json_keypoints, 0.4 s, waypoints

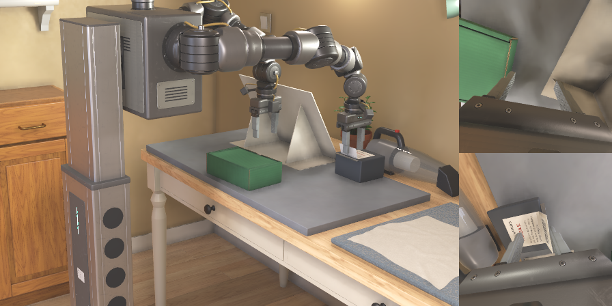R 686 -227 126, 4 0 -100, -100 4 -4, 51. L 523 27 146, 0 0 -100, 99 14 0, 80. Base. Camera -856 -1643 733, 57 77 -29, 81 -59 1
{"right": {"points": [681.5, -226.8, 246.4, 721.7, -228.5, 127.9, 650.7, -225.8, 125.1]}, "left": {"points": [523.3, 26.6, 266.1, 572.9, 33.5, 146.1, 473.9, 19.7, 146.0]}, "base": [0.0, 0.0, 0.000]}

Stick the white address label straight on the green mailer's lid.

{"right": {"points": [671.1, -226.2, 244.1, 682.3, -227.0, 123.3, 646.9, -225.6, 125.2]}, "left": {"points": [523.2, 26.9, 266.1, 572.8, 33.7, 146.2, 473.9, 19.9, 146.1]}, "base": [-0.2, 0.0, 0.000]}
